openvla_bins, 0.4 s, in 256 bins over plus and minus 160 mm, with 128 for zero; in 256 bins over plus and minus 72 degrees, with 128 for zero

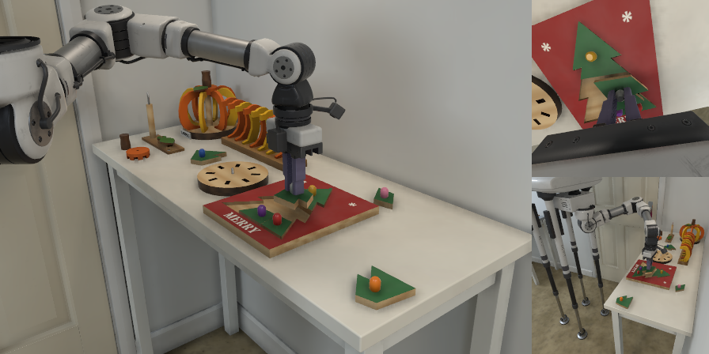R 53 16 964, 4 93 37, 53 29 -80, 14. Base. Camera 450, -4 -93 -38

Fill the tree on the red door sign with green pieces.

126 138 135 128 128 128 1 128 128 128
